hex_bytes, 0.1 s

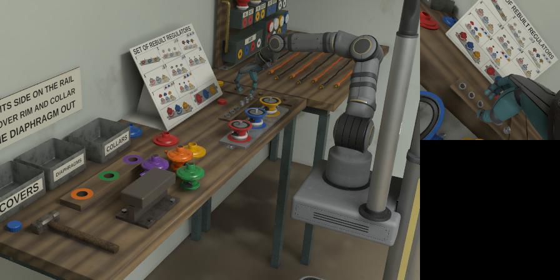R 159 748 2026, 0 100 -1, -89 1 46, 32, tips 12 17 105, 20 62 105, 6 62 106. Base. Camera 850, 2 42 91, 100 -4 0

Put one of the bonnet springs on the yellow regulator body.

6FD87483C7FD8028799A7800800800800800800800800800800800800
